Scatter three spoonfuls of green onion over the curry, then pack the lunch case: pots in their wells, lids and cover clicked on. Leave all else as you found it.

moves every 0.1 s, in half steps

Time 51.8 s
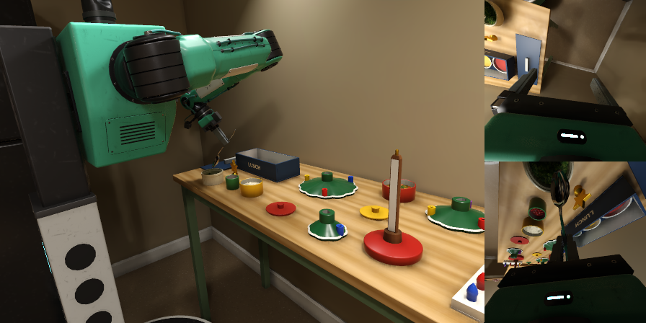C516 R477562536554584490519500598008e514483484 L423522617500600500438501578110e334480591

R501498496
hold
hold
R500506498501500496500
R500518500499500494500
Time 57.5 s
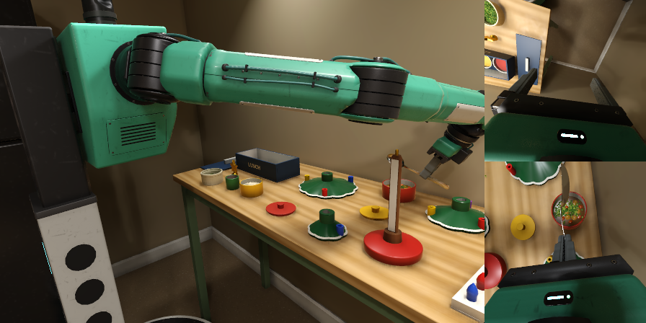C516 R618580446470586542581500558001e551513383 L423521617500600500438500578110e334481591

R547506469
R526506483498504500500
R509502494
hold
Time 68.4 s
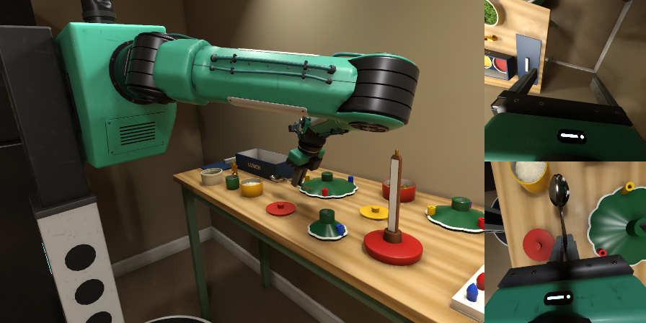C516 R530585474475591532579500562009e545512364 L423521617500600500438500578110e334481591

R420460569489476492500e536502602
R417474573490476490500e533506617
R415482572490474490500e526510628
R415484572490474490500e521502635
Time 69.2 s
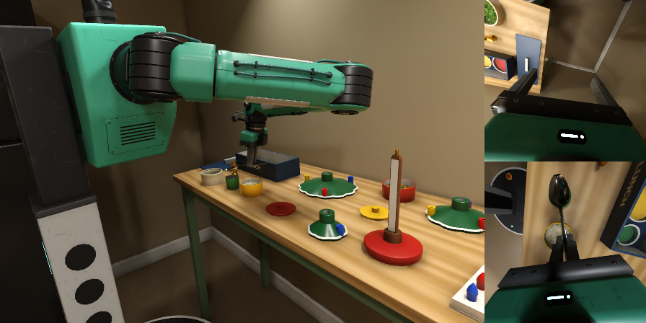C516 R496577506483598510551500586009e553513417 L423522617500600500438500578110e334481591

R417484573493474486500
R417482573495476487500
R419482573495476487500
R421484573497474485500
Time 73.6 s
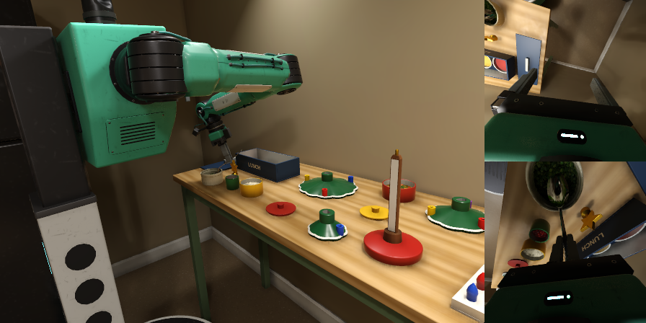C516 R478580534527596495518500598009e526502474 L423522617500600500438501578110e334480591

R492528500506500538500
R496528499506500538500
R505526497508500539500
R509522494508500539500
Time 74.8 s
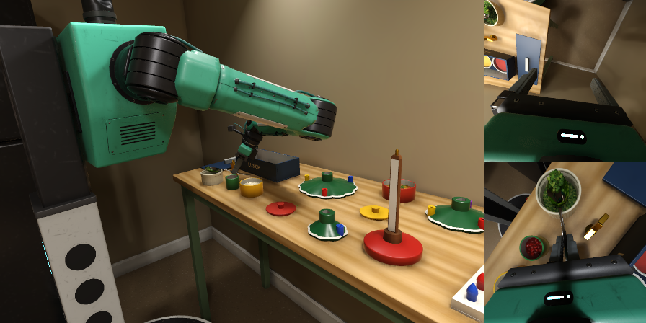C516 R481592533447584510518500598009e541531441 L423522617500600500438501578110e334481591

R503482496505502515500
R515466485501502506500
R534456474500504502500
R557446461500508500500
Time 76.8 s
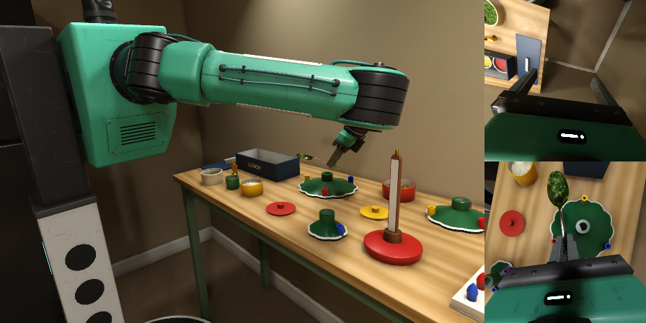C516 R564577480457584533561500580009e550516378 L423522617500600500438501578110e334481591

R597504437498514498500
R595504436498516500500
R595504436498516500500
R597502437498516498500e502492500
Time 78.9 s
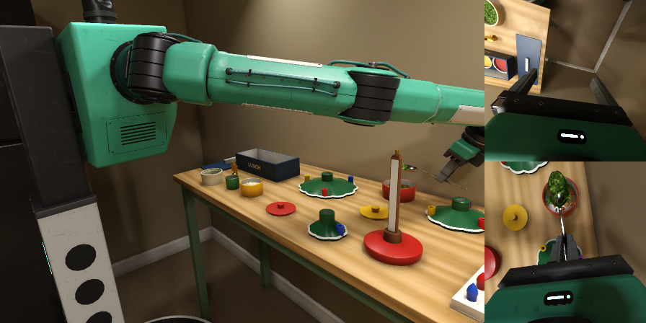C516 R625581441471586542583500556009e552515391 L423521617500600500438500578110e334481591

hold
hold
hold
R498494498493502494500
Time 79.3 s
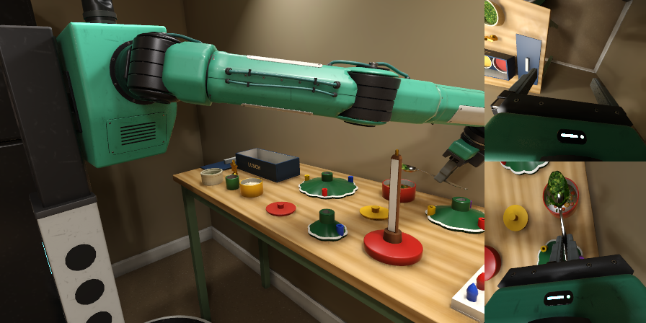C516 R624581442471586542583500556009e552515391 L423521617500600500438500578110e334481591

R499492496484502488500
R501488494477500483500
R502486492473500482500
R503484495472500480500
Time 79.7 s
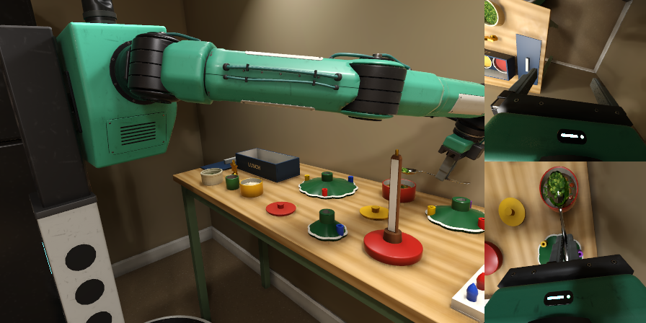C516 R625579441481594528583500556009e552511385 L423521617500600500438500578110e334481591

R501484496470500479500
R500484498470500479500
R498484500470500479500
R497482504470500479500e507472514
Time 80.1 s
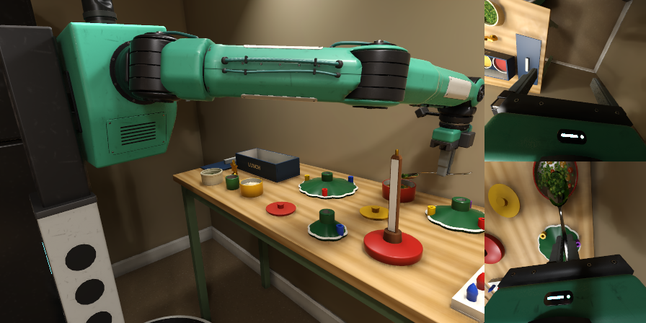C516 R625576440496600506583500556009e552506382 L423521617500600500438500578110e334481591

R494476507470500479500
R492474511470500479500
R489474512470500479500
R489474512470500479500
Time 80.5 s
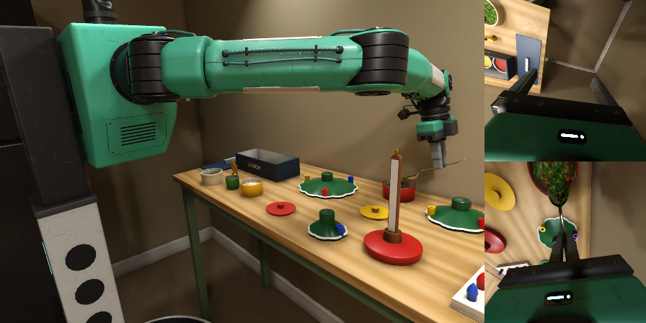C516 R624572442512598484583500556009e553501385 L423521617500600500438500578110e334481591

R490474510469500481500
R490472510469500481500
R490472510468500479500
R490472510468500479500
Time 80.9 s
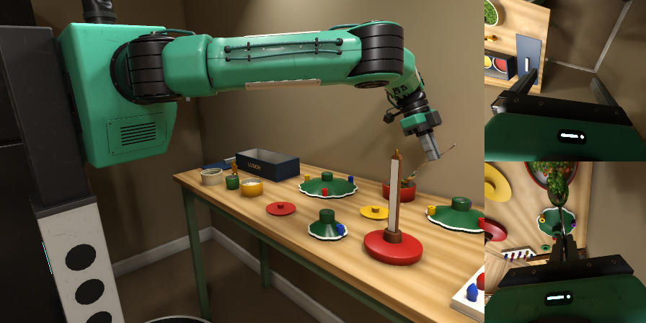C516 R623567445524591465583500556009e555497391 L423521617500600500438500578110e334481591

R489474512470500479500
R489476512470500479500
R489478514470500479500
R490484510475500483500
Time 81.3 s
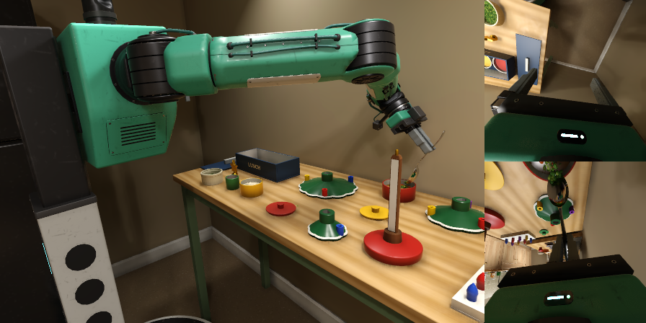C516 R621562448538573444583500556009e555495400 L423522617500600500438500578110e334481591

R492488509480500488500
R495494503489500494500
hold
hold
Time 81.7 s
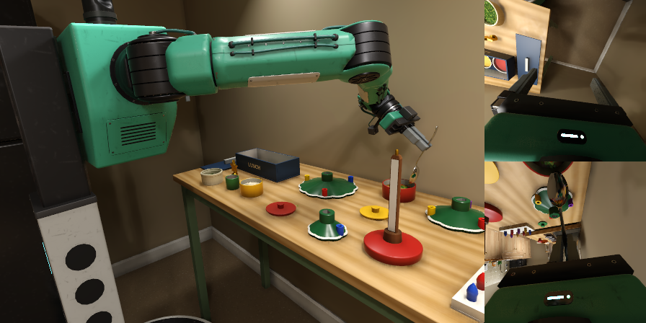C516 R620560449542565437583500556009e555495404 L423522617500600500438501578110e334481591

R498496498
R496486501
R492476509504502501500
R477482530509502506500
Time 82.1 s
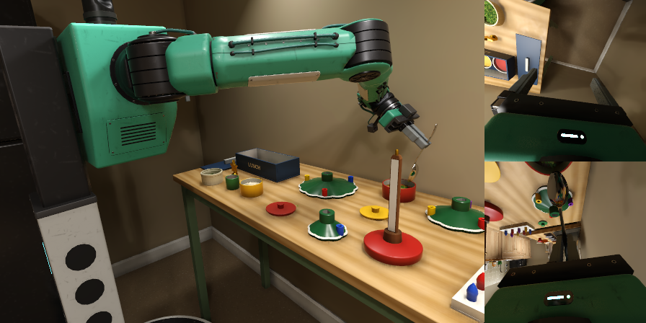C516 R619558450542566438583500556009e555494404 L423522617500600500438500578110e334481591

R460496555516502510500
R444508580521500515500
R436512593525502517500
R432512598527502518500
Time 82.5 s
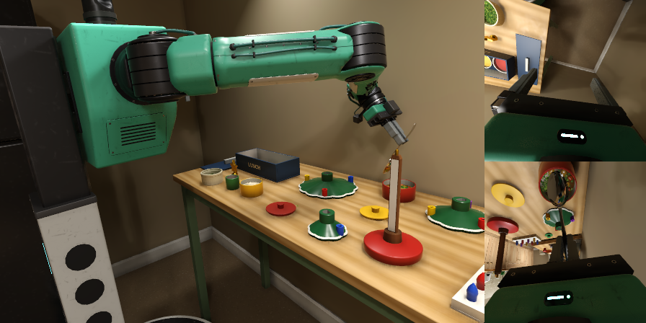C516 R609559466534578447583500555009e555495410 L423522617500600500438500578110e334481591

R432514598527502518500
R432514598529502518500
R432512598529502518500
R432512598529502518500
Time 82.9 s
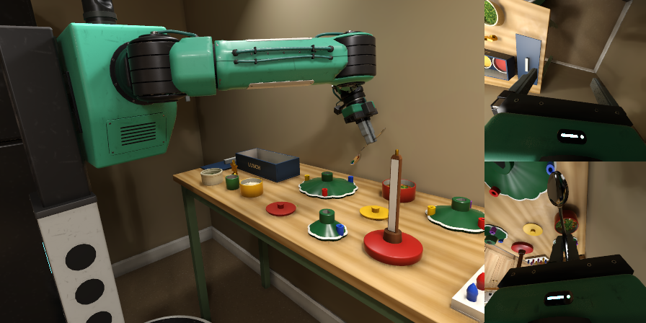C516 R595562487523590464584500554009e554498418 L423522617500600500438501578110e334481591

R432516598527502516500
R435520597527502516500
R435528595527502516500
R435532595527502516500
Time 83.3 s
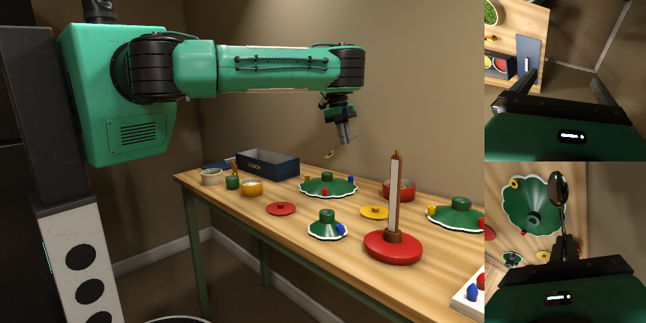C516 R581566508511598482585500552009e552503427 L423522617500600500438501578110e334481591

R435536595527502516500
R438536593527502516500
R438538593527500516500
R438536593527500516500
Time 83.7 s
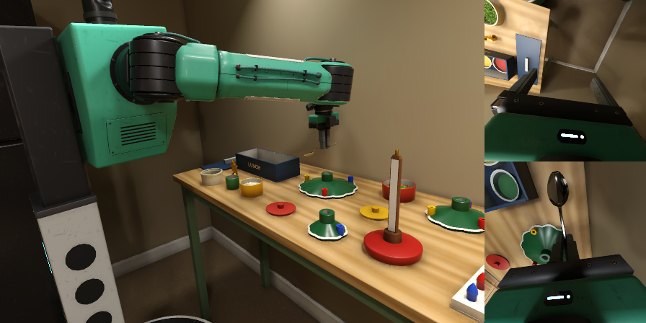C516 R568574528499600501586500551009e548511437 L423522617500600500438501578110e334481591

R438536593527502516500
R438536593527502516500
R438536591528502514500
R440532590528502514500
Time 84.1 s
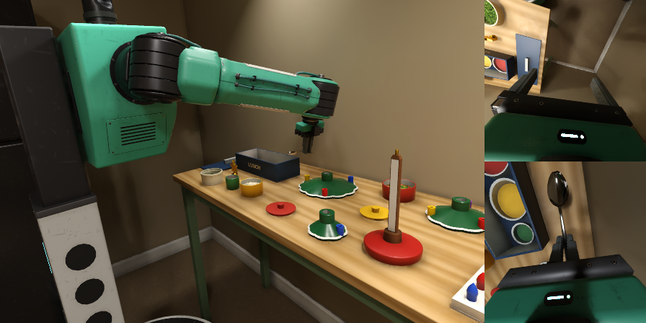C516 R555583549488597520586501550009e542520446 L423522617500600500438501578110e334481591

R444530582526502514500
R456522562520502510500
R473514539513502505500
R488504516
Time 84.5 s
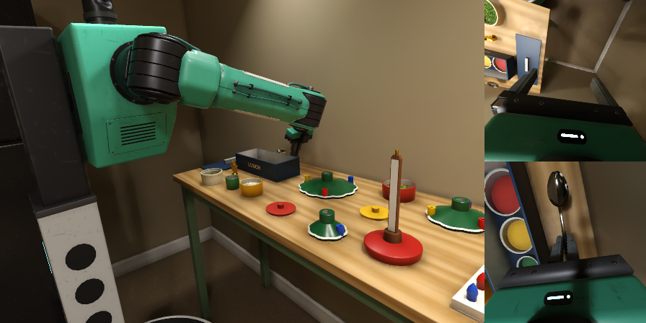C516 R545588563481592533587500549009e536526453 L423522617500600500438501578110e334481591

hold
hold
hold
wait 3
R501498494
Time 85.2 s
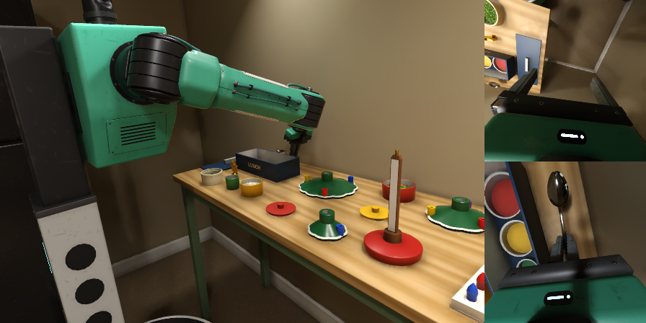C516 R545588564481592534587500549009e536526454 L423522617500600500438501578110e334481591

hold
hold
hold
R504510499502498500500
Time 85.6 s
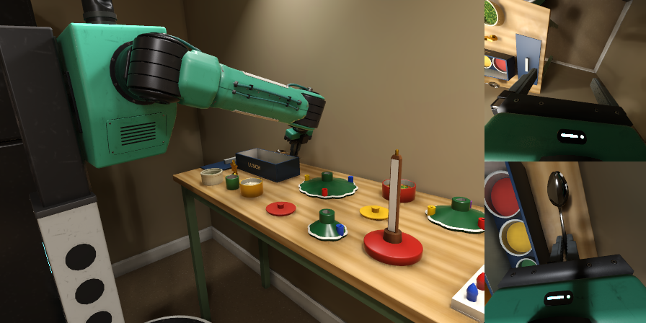C516 R545588563481592534587500549009e536526454 L423522617500600500438501578110e334481591

R508526502
R509544504
R507552506
R506546501
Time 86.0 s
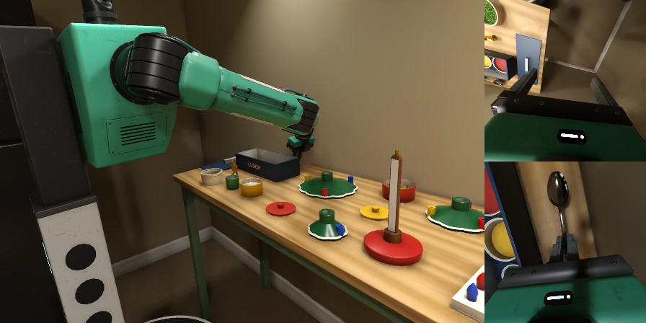C516 R547598565480592534587500550009e533529457 L423522617500600500438501578110e334481591

R502530498
R501514496
hold
hold
hold
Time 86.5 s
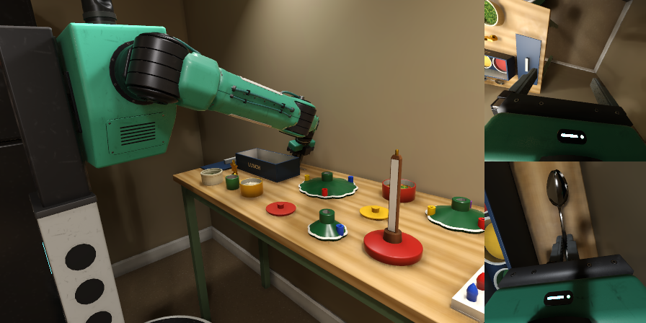C516 R548601565481592534587500550009e531531458 L423522617501600500438501578110e334481591

R499500496500500502519
hold
R498500498500500500500
R495500497
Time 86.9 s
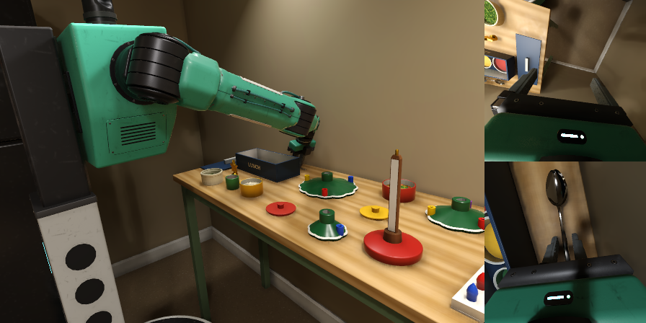C516 R548601565480592534587500550027e531531458 L423522617500600500438501578110e334481591

R495492497
R496476497
R497448487498500500500
R494422470495500497500
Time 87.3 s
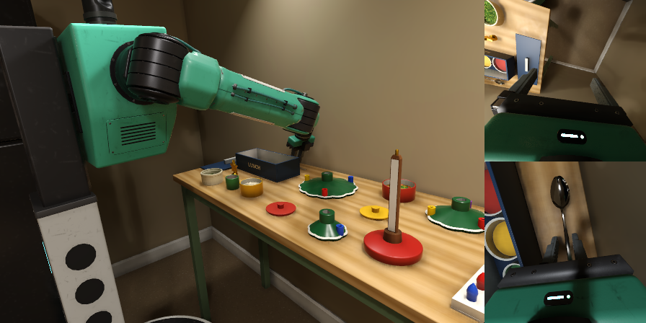C516 R547594564481592533587500550028e533529457 L423522617500600500438501578110e334481591

R493410447489500494500
R490408430484498490500
R501422416484490490540
R522442406484480490540
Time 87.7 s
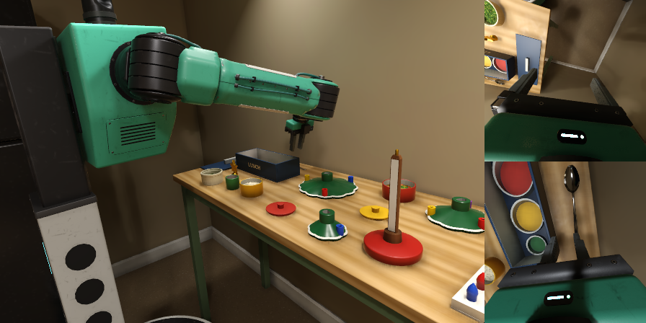C516 R547577549486596523584499554044e543519445 L423522617501600500438501578110e334481591

R543468401487472493540
R557490402491466494540
R565504403493462494537
R567508406493460494500
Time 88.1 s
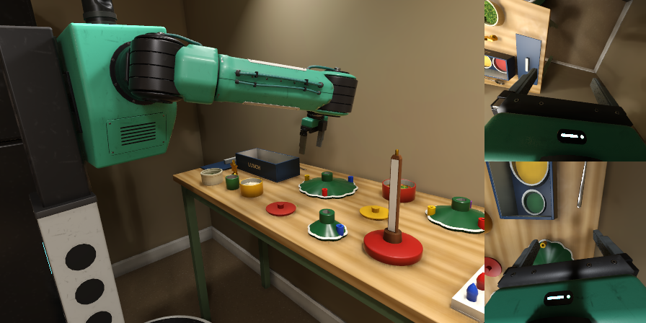C516 R559575529487598513568499573110e549515431 L423522617500600500438501578110e334481591

R566506408495460495500
R566506408495462495500
R566508408495462493500
R568508408495462493500
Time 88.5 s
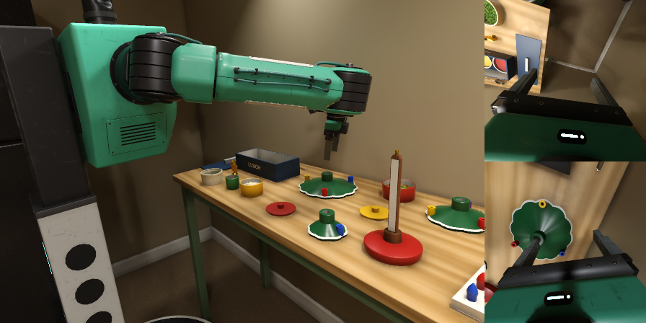C516 R573577510488599506545500589110e552514419 L423522617501600500438501578110e334481591

R568508408495462493500
R568506408497462493500
R566506408497462493500
R568506408498462491500
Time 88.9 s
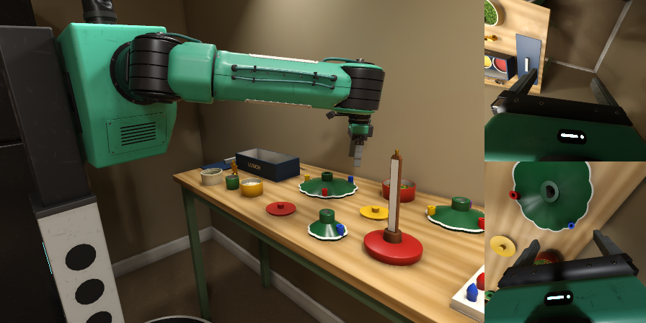C516 R587579491491600501519500598110e554513407 L423522617501600500438501578110e334481591

R568508410498460491500
R568508410500460492500
R566508412500462492500
R565506415500464492500
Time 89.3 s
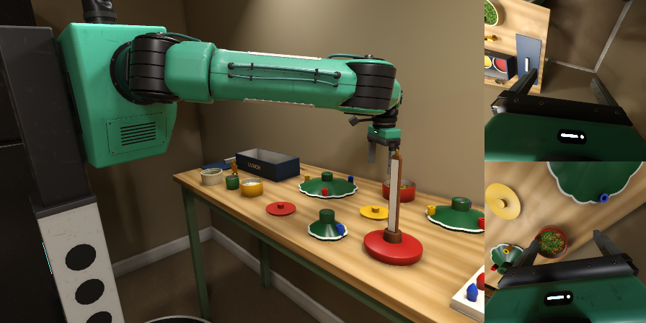C516 R602581473497600500490500600110e554512396 L423522617500600500438501578110e334481591

R554504429499470494500
R537502451501480496500
R518502473500488498500
R507500487
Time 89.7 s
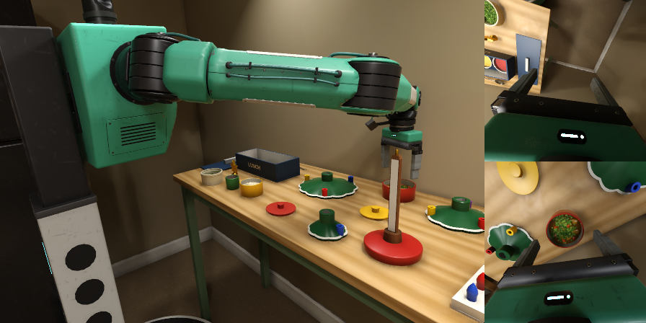C516 R609582464499600500477500597110e553511391 L423521617500600500438500578110e334481591

hold
R498498500
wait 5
R498498500
hold
R498498500
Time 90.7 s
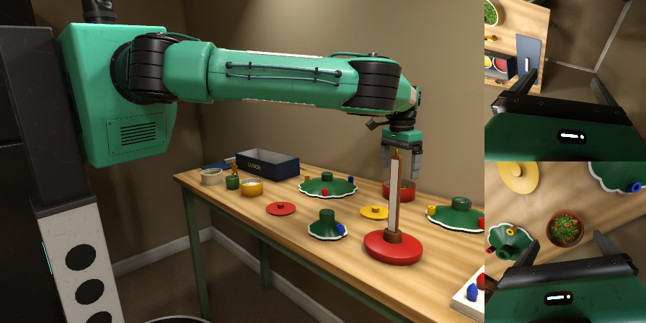C516 R609582464499600499477500597110e553511391 L423522617500600500438500578110e334481591

hold
hold
R500510498
R500524498502500498500
R500544498
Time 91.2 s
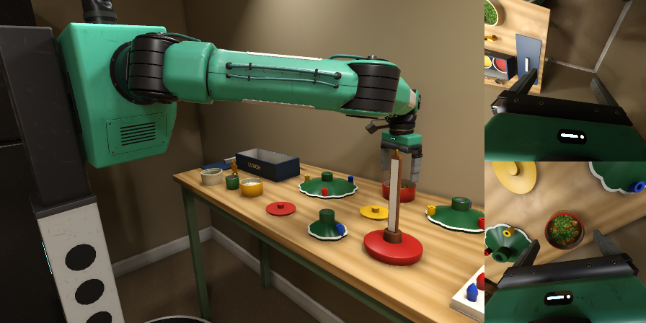C516 R609585465500600500477500597110e553512391 L423522617500600500438501578110e334481591

R503554496
R501548496
R498532498
R498514500
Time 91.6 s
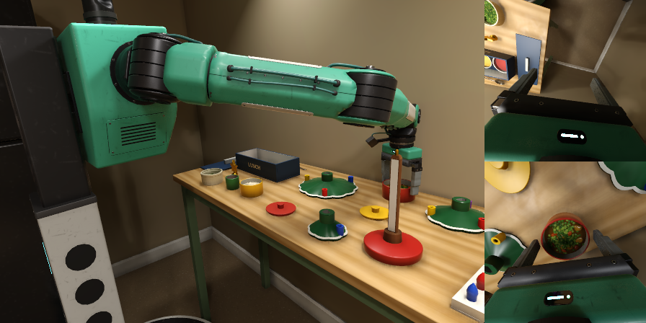C516 R609594464500600500477500597110e552516393 L423522617500600500438500578110e334481591

hold
hold
R498498498500500500477
hold
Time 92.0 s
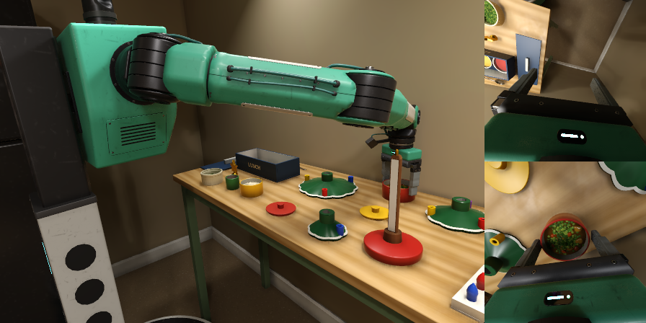C516 R609595464500600500477500597092e552517393 L423522617500600500438500578110e334481591

hold
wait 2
R498498498500500500495
hold
hold
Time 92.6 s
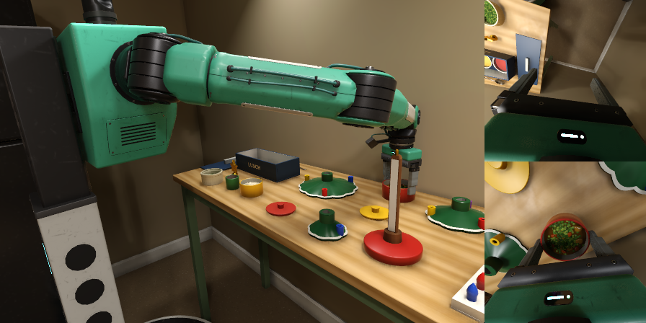C516 R609595464500600500477500597091e552517393 L423522617500600500438500578110e334481591

R498484500
R493468505500498500500
R479448522500494498500
R460434537500488500500e507470508
